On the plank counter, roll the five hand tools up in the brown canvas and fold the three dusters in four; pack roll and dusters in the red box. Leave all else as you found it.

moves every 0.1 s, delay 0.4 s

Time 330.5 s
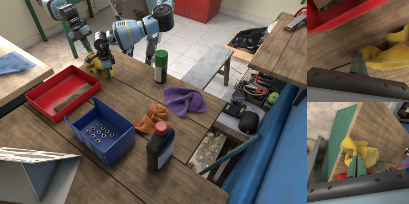C549 R409673496535590475594467510002e337622566 L438689459500600499471500596000e510617481

L500501500500500500506
hold
hold
L500501500500500500495
hold
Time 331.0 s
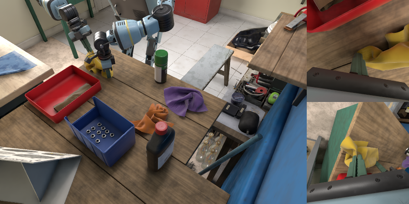C549 R409673496535590475594467510002e337622566 L438689459500600499471500596000e510617481

hold
hold
hold
hold
L500500500500500500510
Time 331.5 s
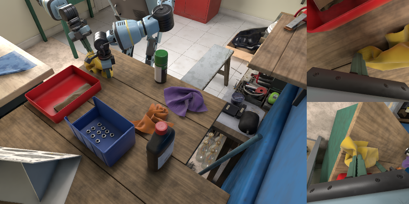C549 R409673496535590475594467510002e337622566 L438689459500600499471500596000e510617481

L501499500501500500500
L501496499
L500494499502500500513
L500493499503500500500
L500494500504500501507
L500495500504500502500
L500497500503500501500
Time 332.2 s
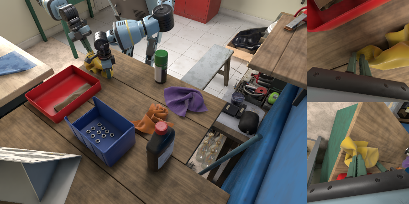C549 R409673496535590475594467510002e337622566 L438688459500600500471500596010e511617481

L500499500
hold
hold
L500502500
L500504500
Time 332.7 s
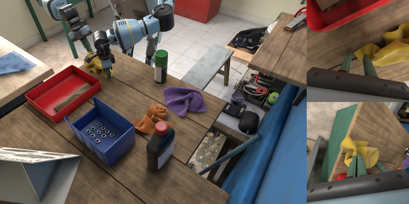C549 R409673496535590475594467510002e337622566 L438685459498600507471493595030e511617481

L500504500
L500504500
L500504500
L500504500
hold
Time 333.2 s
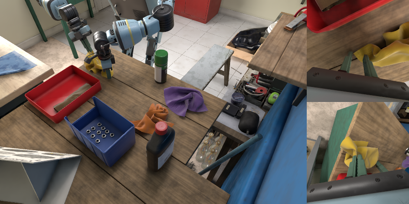C549 R409673496535590475594467510002e337622566 L438686459498600507471493595030e510617481

L500501500
hold
hold
L500501500
L500502500
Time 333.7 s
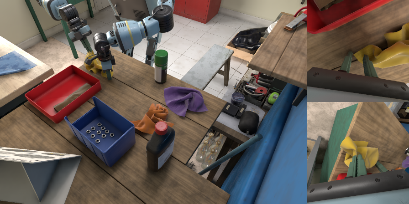C549 R409673496535590475594467510002e337622566 L438688459498600507471493595030e510618481

L500503500
L499504500
L499504500
L500504501
L500504501501500500495
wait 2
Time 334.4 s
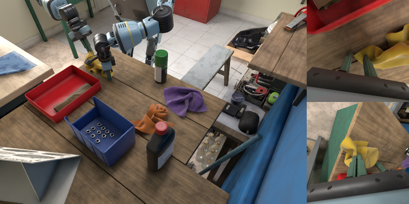C549 R409673496535590475594467510002e337622566 L438689459498600507471493595030e510619482

hold
L499503501501500501494
L500503500
L500503499501500500495
L500504498
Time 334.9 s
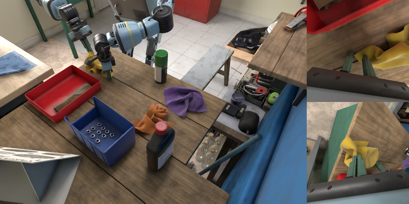C549 R409673496535590475594467510002e337622566 L438689458498600506470493595026e510619482

L500504498500500500495
L501504497
L501503497500500501497
L501503496
L502504496500500500495
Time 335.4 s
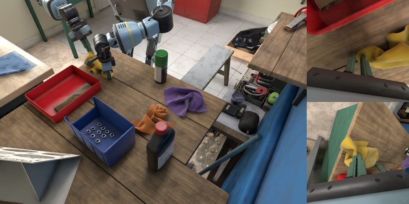C549 R409673496535590475594467510002e337622566 L438689458498600507470493595011e510619482

L502504496
L502504496
L502504496
L502504496
hold
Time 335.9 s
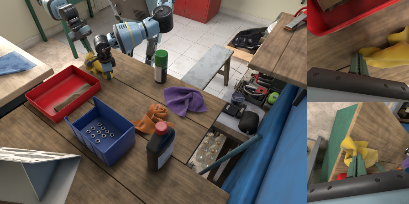C549 R409673496535590475594467510002e337622566 L438689457497600507470493595002e510619482

hold
hold
R500500500499500500511
hold
hold
hold
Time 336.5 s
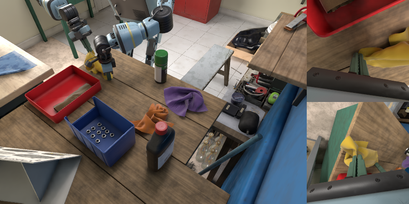C549 R409673496535590475594467510002e337622566 L439689456497600507470492595002e510619482

R499499499501500500514
R498495501
R498494501
hold
hold
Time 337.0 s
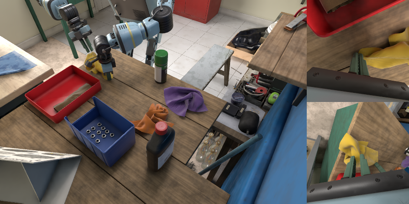C549 R409673496535590474594467510019e336622566 L439689456497600507471492595002e510619482

hold
R497493503498498499503 L503495500499500499500
R495486506495495499505 L504485500497500499500
R494480510493492498500 L503473501496500499500
R494478513492491498500 L503468503496500498500
R497479512490491499500 L505465503497500498500
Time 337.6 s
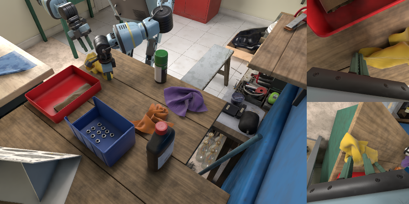C549 R408671497535590474594467510027e336621566 L439689456497600507471492595002e510619482

R501483510489492501500 L506466504498500499500e509479498
R504487508487493502500 L508466505
R505490506486494503503 L509466506
R506492505486495503500 L508467506500500499500
R508492505486495503500 L508467505
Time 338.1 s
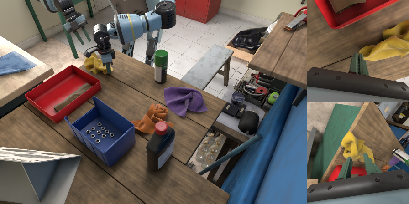C549 R405661502541585468591467527032e330619575 L441676456500600501471499596002e514612480

R508493505485495503500 L508467506
R509493504485495503500 L509466505e509482501
R509494503485495503500e498503506 L509467505e509481503
R510494502486495503500 L509467506
R512495501487496501500 L509467506
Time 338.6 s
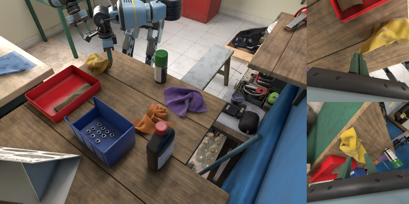C549 R408656505541577451588481543035e327619581 L445657459501600500470500596002e519603480

R513496500489498498500 L509466505
R514498498491500496500 L509467505
R516499497491501495500 L509467505
R517500495491501495500 L509467505
R516501494492501495500 L509467505e506481505
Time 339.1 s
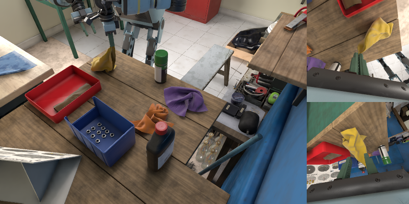C549 R414652507542564436584498554035e327622584 L450639462500600500470500595002e524594481

R516501494492501495500 L509468505e508474508
R516501494492501495500 L510467505e508473509
R514501495493501495500 L509470505e507476509
R512501495493501496500 L507474504e505478509
R510501496495501497500e513527504 L505481502e503485506
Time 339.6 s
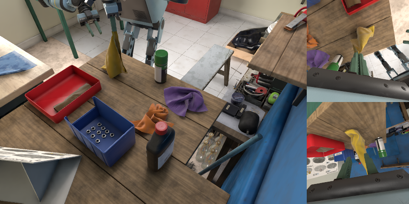C549 R422652505546549426585500553035e330632583 L454621465501600500470500595002e527585483

R507500497496500497500e515529507 L504487502
Re509519507 L502493501
hold
R500500500
hold
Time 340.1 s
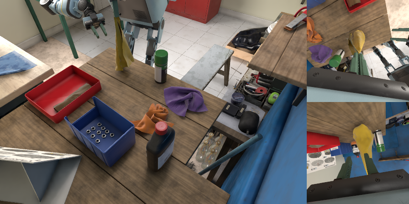C549 R429652502548536420585500552035e336645583 L459607467501600500470500595002e530573487

L500500500
hold
hold
hold
hold
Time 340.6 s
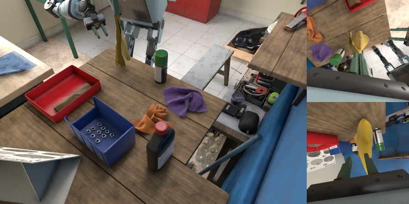C549 R430652501549534420585500552035e339650584 L459605467501600500470500595002e530573487

hold
hold
hold
hold
hold
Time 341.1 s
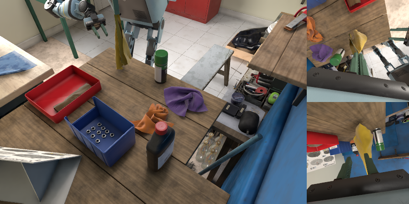C549 R430652501549534420585500552035e339650584 L459605467501600500470500595002e530573487

hold
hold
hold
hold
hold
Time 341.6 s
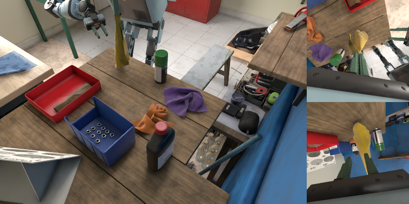C549 R430652501549534420585500552035e339650584 L459605467501600500470500595002e530573487

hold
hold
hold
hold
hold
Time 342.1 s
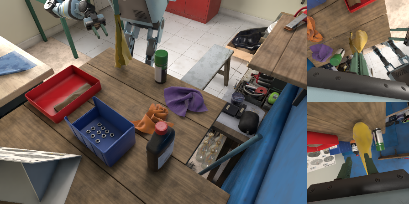C549 R430652501549534420585500552035e339650584 L459605467501600500470500595002e530573487

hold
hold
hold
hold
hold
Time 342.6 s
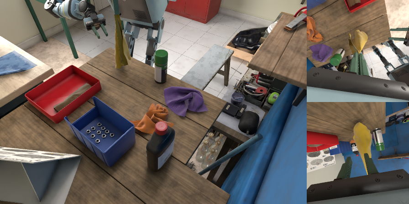C549 R430652501549534420585500552035e339650584 L459605467501600500470500595002e530573487

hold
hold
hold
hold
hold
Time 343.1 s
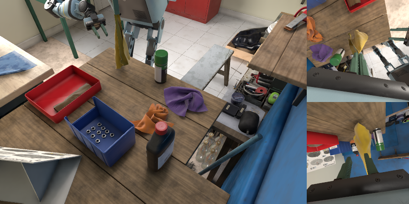C549 R430652501549534420585500552035e339650584 L459605467501600500470500595002e530573487

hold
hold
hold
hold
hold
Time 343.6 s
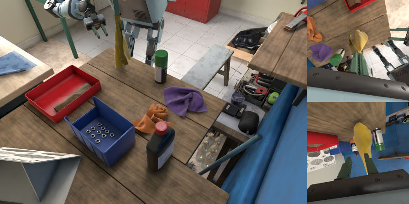C549 R430652501549534420585500552035e339650584 L459605467501600500470500595002e530573487

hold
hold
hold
R500499500501501501500 L500500499500496500500
L500500497500491500500
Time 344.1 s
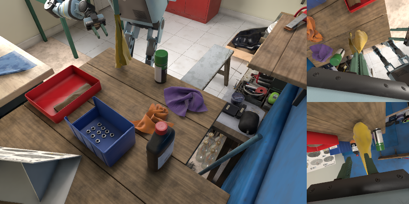C549 R430652501549534420585500552035e339650584 L459605467501600500470500595002e530573487

R501499499502501501500 L500499496500486500500
R501499498502501501500 L499499496500483500500
R502498499502501501500 L499500495500482501500
R502499499503501501500 L500500495500482501500e499496501
R501498499503502502500 L500499495500481500500e499495502
R500498499 L499499496500481500500e498495502
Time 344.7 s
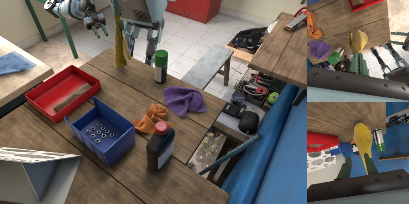C549 R430652501548536420586500551035e339649583 L459605466501600500459500591002e530572487

R501499499502501501500 L499500495500482500500
R501499499503501501500 L499499495499482500500
R501498498502501502500 L500499495499482500500
R501498499502501502500 L500500495500482500500
R502499499503502501500 L500500495500482500500
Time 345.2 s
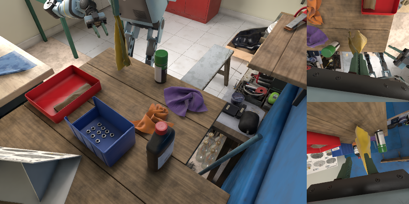C549 R431651501545540420587500549035e340648579 L459605464500600500430500572002e529571488

R502499499503502501500 L499500496500482500500
R501499498502501502500 L499499496500482501500
R501499498502501501500 L500500495500482501500e500495502
R502499498502502501500 L500500495500482500500
R503498498501502501500 L499500495500482500500
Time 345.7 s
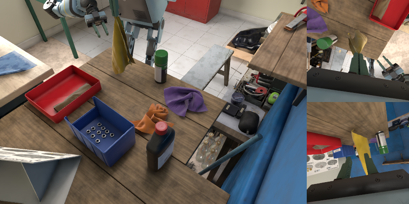C549 R432650500542545421588500547035e342647575 L459604461500600500410500545002e528570488

R503499497501502501500 L499500495500482500500
R503499496501502500500 L499499495500482500500
R503498496501503500500 L500499496500482500500
R503498496501503500500 L500500496500482500500
R504499496501502501500 L500500495500481500500
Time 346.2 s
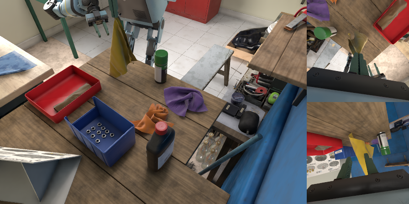C549 R432650499538549422590500544035e344646571 L458604459500600500401500512002e527568489

R504499496501502501500 L499500495500481500500
R504499496501502500500 L499500496500482500500e498496502
R503499496501503500500 L499500496500482500500e498495503
R504499496501503500500 L500500495500482500500
R504500496501503501500 L499500495500482501500
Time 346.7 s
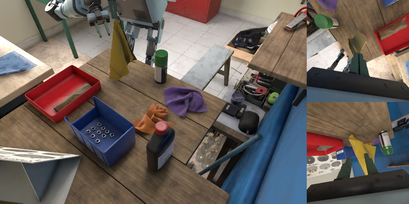C549 R434649497535550421592500540035e347646567 L458604456500600500403500478002e526568489

R504499496501502501500 L499499495500482501500
R504499496501502500500 L499500496500482500500
R503499496501502500500 L500500496500482500500
R503500496500503501500 L500500495500482500500
R504500496 L499500495500482500500
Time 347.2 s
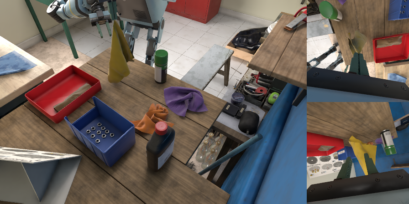C549 R436649495530552420593500536035e352647562 L458604454500600500416500446002e524566490

R505500496500502500500e506498493 L499500496500482500500e496496502
R504499495500502499500 L499500496500482500500e496496502
R504499495500502500500 L499500496500482500500e496497501
R504500495500502500500 L499501496500482500500
R505500495500502500500 L500500495500482500500
